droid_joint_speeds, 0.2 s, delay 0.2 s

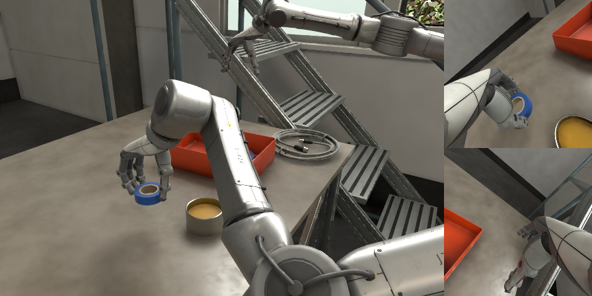R joints 90 43 -68 57 72 -69 35, 883 -249 240, 0 0 -100, 100 0 0, 104, tips 9 -10 133, 25 112 135, 7 113 135, -11 113 131. L joints 52 43 -30 92 41 -85 38, 773 294 96, 0 0 -100, -100 0 0, 53, tips 13 -16 134, 25 -83 135, 7 -87 135, -12 -79 131. Torso joints 525. Camera 310 720 470, 50 -76 -42, -83 -56 0

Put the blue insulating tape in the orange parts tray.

[0.00, 0.00, 0.00, 0.01, 0.00, 0.00, 0.00, 0.00, 0.000, 0.000, 0.000, 0.000, 0.000, 0.000, 0.000, 0.000, 0.000, 0.000, 0.000, 0.000, 0.31, -0.39, -0.18, -0.35, -0.15, -0.01, 0.16, 0.63, 0.000, 0.000, 0.000, 0.000, 0.000, 0.000, 0.000, 0.000, 0.000, 0.000, 0.000, 0.000, 0.000]
